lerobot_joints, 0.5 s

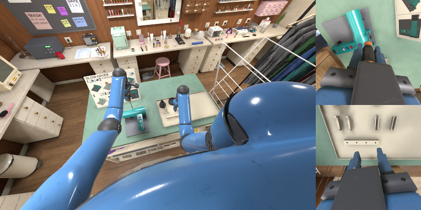R joints 23 8 105 0 -113 -23, 441 -370 122, 0 0 -100, 0 -100 0, 42. L joints -24 48 57 0 -106 77, 637 -33 223, 0 0 -100, 79 -61 0, 30. Torso joints 827. Base. Camera 95 -30 860, 50 -23 -83, -42 -91 0
{"right_j1.pos": 23.2, "right_j2.pos": 7.7, "right_j3.pos": 105.2, "right_j4.pos": -0.1, "right_j5.pos": -112.8, "right_j6.pos": -23.3, "right_grip.pos": 45, "left_j1.pos": -24.1, "left_j2.pos": 48.2, "left_j3.pos": 57.4, "left_j4.pos": -0.1, "left_j5.pos": -105.9, "left_j6.pos": 76.6, "left_grip.pos": 32, "t1.pos": 826.7, "forward.pos": 0.0, "left.pos": 0.0, "turn_left.pos": 0.0}

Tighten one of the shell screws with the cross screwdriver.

{"right_j1.pos": 23.1, "right_j2.pos": 7.7, "right_j3.pos": 105.0, "right_j4.pos": -0.1, "right_j5.pos": -112.7, "right_j6.pos": -23.2, "right_grip.pos": 45, "left_j1.pos": -24.1, "left_j2.pos": 47.7, "left_j3.pos": 57.4, "left_j4.pos": 0.2, "left_j5.pos": -105.3, "left_j6.pos": 110.1, "left_grip.pos": 0, "t1.pos": 826.7, "forward.pos": 0.1, "left.pos": 0.1, "turn_left.pos": 0.0}
